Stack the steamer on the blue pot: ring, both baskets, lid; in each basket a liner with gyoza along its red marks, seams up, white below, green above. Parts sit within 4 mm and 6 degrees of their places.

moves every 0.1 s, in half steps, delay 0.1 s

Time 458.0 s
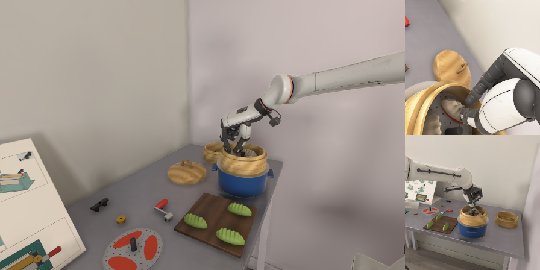C517 R530567426499594533406488531000t522552677i523581679m509562605r486558593l469557583e627496319

R497438542496498498500l500499501
R493466580497498495500
R490502605496498493500l501500501
R490524610495498496500
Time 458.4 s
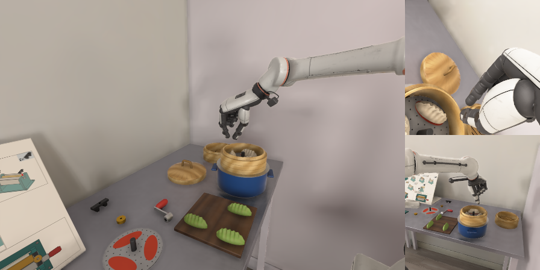C517 R529555435500595531405491530000t522552677i523581679m509562605r486558593l469556584e622496326

R490534610496498498500
R491538604498498497500
R490540602498498497500
R489542601498498497500
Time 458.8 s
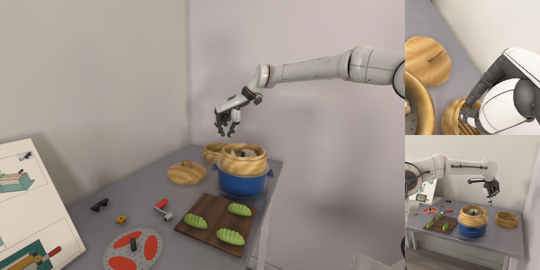C517 R527562458504596527404496528000t522552677i523581679m509562605r486558594l470556584e610500347

R491544600498498497500
R492546597498498497500
R493552591500498496500
R492554578500498496500
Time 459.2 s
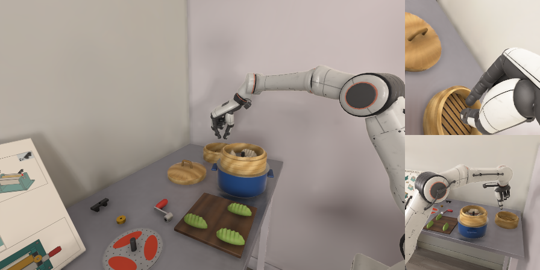C517 R525572480507597523404500527000t522552677i523581679m509562605r486558594l470556584e600512369

R493550556
R497538530500500500500
R501518509
R500504500
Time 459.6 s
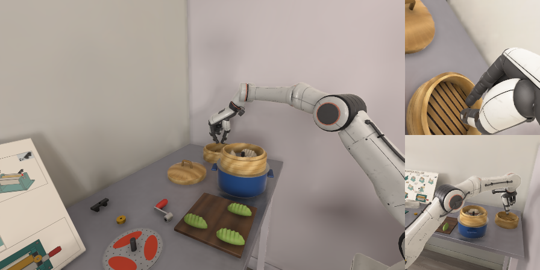C517 R524583493509597521403503526000t522552677i523581679m509562605r486558594l470556584e595524382

hold
hold
hold
hold
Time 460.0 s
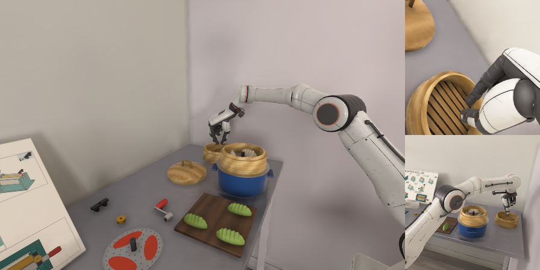C517 R524583493509597522403503526000t522552677i523581679m509562605r486558594l470556584e596524381

hold
hold
R501496497
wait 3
Ri500501500
Rt499486503i499520502m499503508r500499503
Rt495452502i499557497m497521535r498505525l501496509
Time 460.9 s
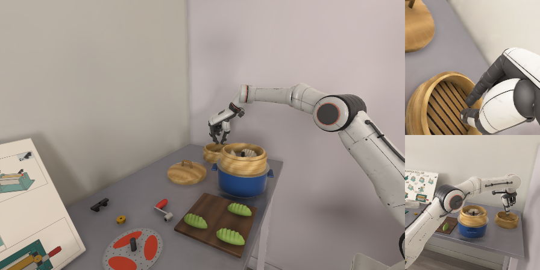C517 R524583493509597522403503526000t522552677i523581679m509562605r486558594l470556584e596524381

Rt499419488i501588480m495569553r495540558l498512545
Rt500417474i504584467m495605537r494598556l491565563
Rt500445475i507546475m499599508r497620523l484617528
Rt498472479i507513488m502558489r501588493l484606491
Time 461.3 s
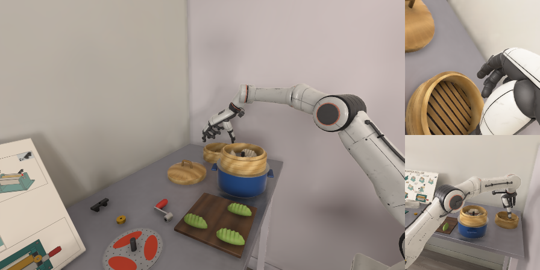C517 R524583493509597522403503526136t520476671i523666663m504625660r482595652l468568632e596524381

Rt501490490i504504495m502523491l494558472
Rt502495494m501507496r501511493l501517484
R503502498l503507492
R503512498l501506493
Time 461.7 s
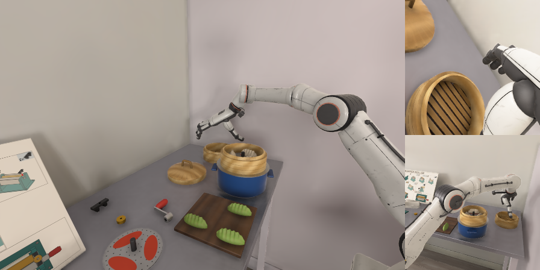C517 R524583493509597522403503526136t520448650i529684649m506685649r482683645l455674622e596524381

R503526498502500499500
R502546499
R502558499502500499500
R502550499
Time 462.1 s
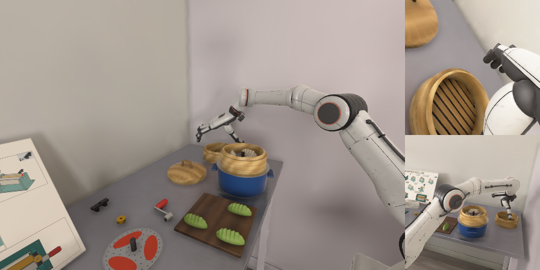C517 R524589493509597523403503526136t521448649i529685648m506685648r482686643l456679617e596523381

R501528497
R501512497
hold
R502498499
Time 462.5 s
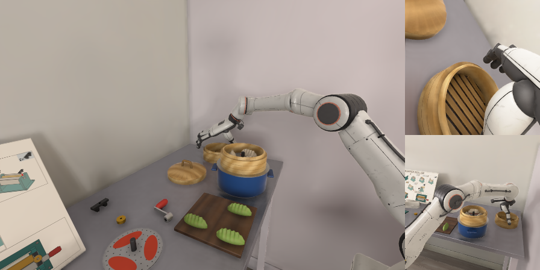C517 R524597493510597523404503526136t521448649i529685648m506685648r482686643l456679617e596524381

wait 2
Rt500501501i500498502m500499501r500499501l500499502
Rt500505504i500494507m500495506r500495506l502495507
Ri500494506
Rt500505503i500493506m500495505r500495506
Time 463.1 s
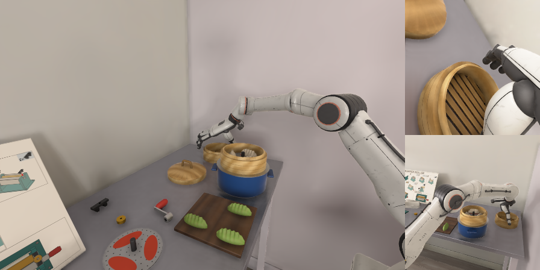C517 R524597493510597523404503526136t521450651i529681652m506683652r482683647l457675621e596524381

Rt500505503i501493506m500494505r500494506l501497504
Rt500505503m500495505r500494506l501497504
Rt500504506i500495505m500495505r500494505l501496504
Rt500504506i500495505m500495505r500494505l502494506
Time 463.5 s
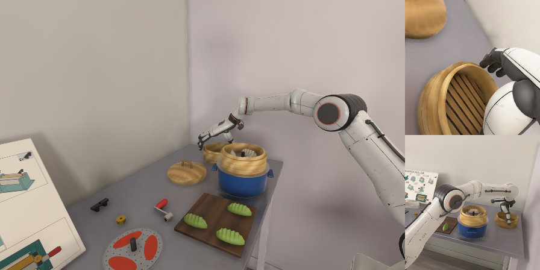C517 R524597493510597523404503526136t521456655i530674659m506676658r482676654l459671627e596524381

Rt500504506i500495505m500495505r500494505l501496504
Rt500504503i500494504m500495504r500495505
Ri500494505m500495505r500495504l500496504
Rt500502501i500499501m500495505r500494504l500496504
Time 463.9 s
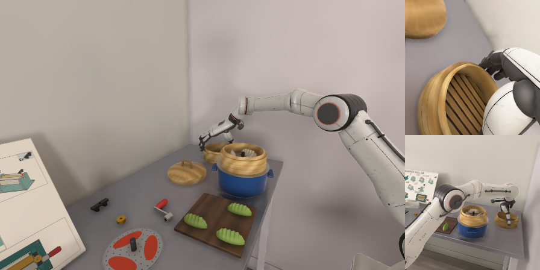C517 R524597493510597523404503526136t521461662i530668664m506670664r482669660l460666631e596524381

Rt500502501m500495504r500494504l500495504
Rm500494504r500495504l500494505
Rt500502500m500494504r500496503l500495504
Rt500504502m500499500r500495503l500496503
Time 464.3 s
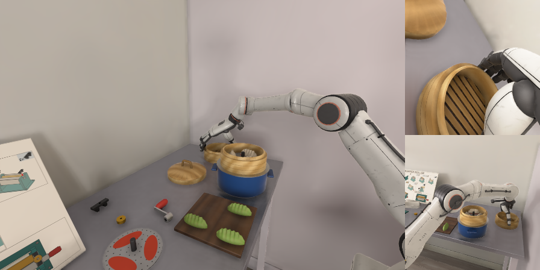C517 R524597493510597523404503526136t521464663i530667665m506664669r482662665l460659637e596524381

Rt500505503r500495503l500495503
Rt500501501i500498501m500498501r500498502l500498501
Rt500502500i500495502m500494502r500499500
Rt500505502i500494503m500492503r500498501
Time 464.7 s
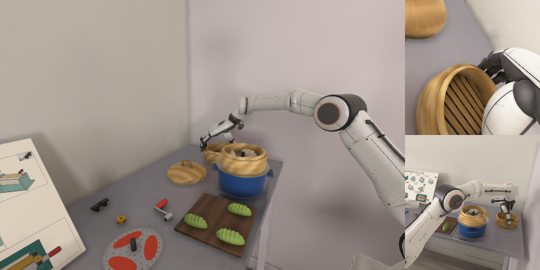C517 R524597493510597523404503526136t522467665i530667665m506663670r482659668l460654640e596524381

Rt499508503i500494502
Rt499508503i500495503m500492503l500500501
Rt498507502m500491503r500496501l500499501
Ri500494503m500490503
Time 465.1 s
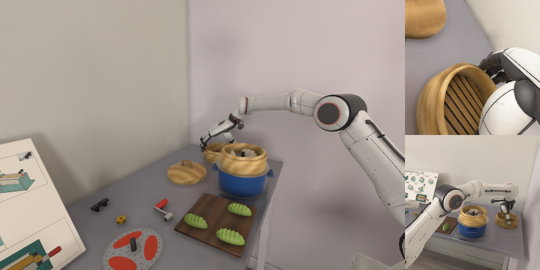C517 R524597493510597523404504526136t523471667i530664667m506664670r482660668l460655640e596524381

Rt496505501
hold
R502492499
R502478499
R501450497500498500500t496504500m501489503r501496501
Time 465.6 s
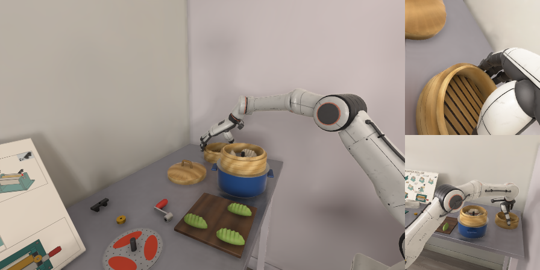C517 R524596493510597523404503526136t523471667i530664667m505664670r482659668l460654641e596524381

R501420497500494500500
R502400492500492500500
R506394482500494500500t495503500r501496501
R509390469500494500500
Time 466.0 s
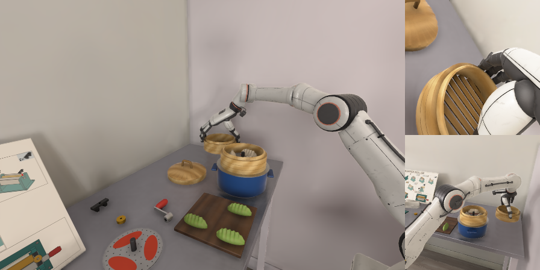C517 R524580492509597523402503522136t523472667i530664667m506664671r482660667l460654641e596524381

R512396455500492500500
R516412438500492500500
R520424422499494498500
R523438408499494498500
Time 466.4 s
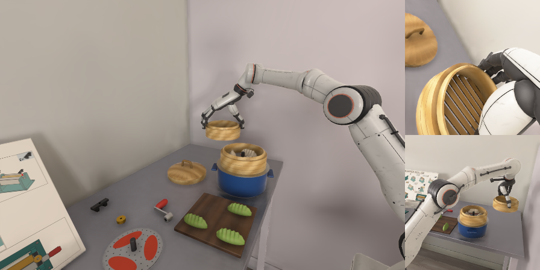C517 R527559481507597524401503516136t522472667i530664667m506664671r482660667l460654641e599518375

R523452401497492499500
R526464397497492499500
R527470392497492499500
R527472392497492499500
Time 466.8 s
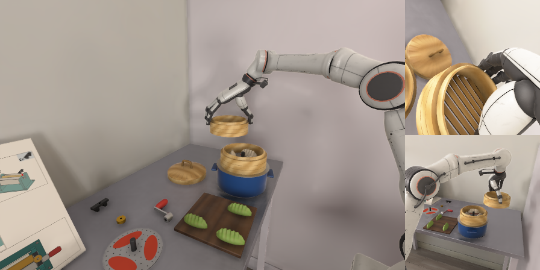C517 R532549460506597525401503511136t522472667i530664667m506664671r482660667l460654641e606505357

R528474389497492499500
R528482393497492499500i499492503m501487503r502496501
R527492392497492499500
R523510401496494498500
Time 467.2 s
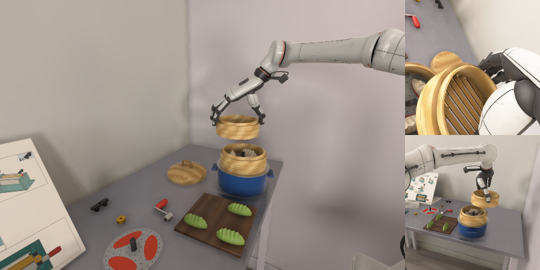C517 R537545437504597525400503505136t522472667i530664667m506664671r483660667l460654641e616498337

R522532414496494498500
R515542444497494499500
R508538474497496499500
R502524492
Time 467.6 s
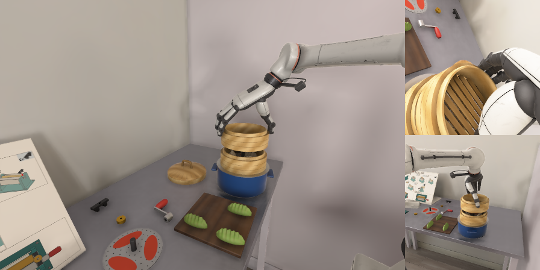C517 R541552421503597525400503500136t522472667i531664667m506664671r483660667l460654641e624496322

R502510499
Rt497503501
hold
hold
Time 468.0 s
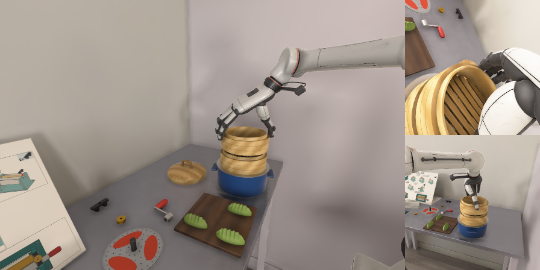C517 R541554421504597524400504500136t522471667i531663667m506663671r483659667l460654641e624496322

hold
hold
hold
R501500502
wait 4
R501502497
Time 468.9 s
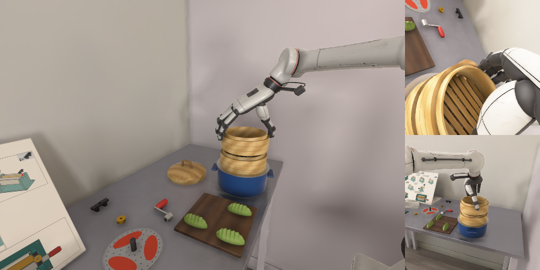C517 R541554421504597524400504500136t522471667i531663667m506663671r483659667l460654641e624496322

R499508498
R496510498
R497510499
R499508498
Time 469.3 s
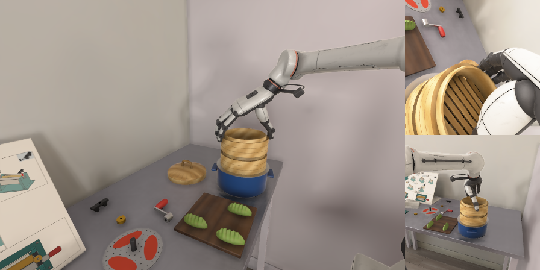C517 R540556421504597524400504500136t522471667i531663667m506663671r483659667l460654641e624496322

R502508499
R502506499
R502506499t498504500i498494502m500489503r501496502
R502508499
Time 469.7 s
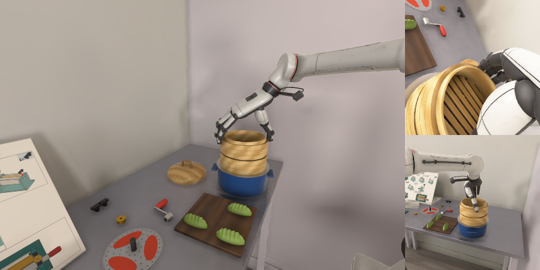C517 R540558421504597524400504500136t522471667i531663667m506663671r483659667l460654641e624496322

R502506499
R502504499i499493503r501494502
hold
hold
